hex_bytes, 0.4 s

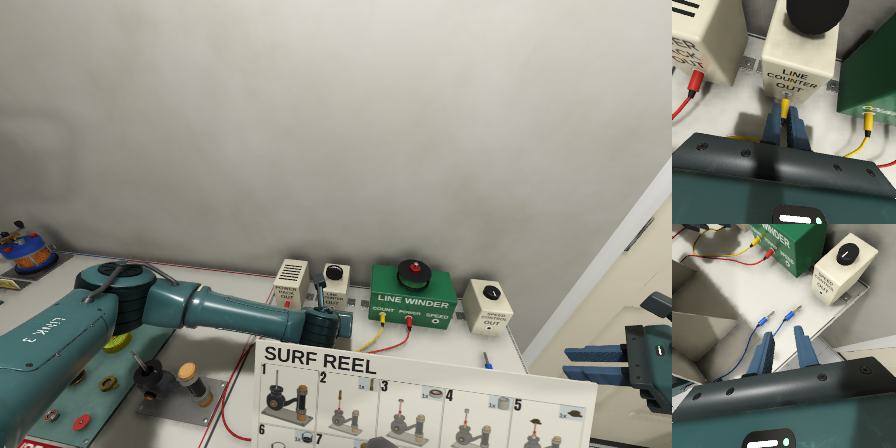R 399 433 223, -49 76 42, 65 0 76, 28. L -14 549 398, 8 74 67, 99 1 -13, 10. Base. Camera 591, 0 56 83, 100 0 0

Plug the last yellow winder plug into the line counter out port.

800800800800800800BDE829803824800800800FFF800800800
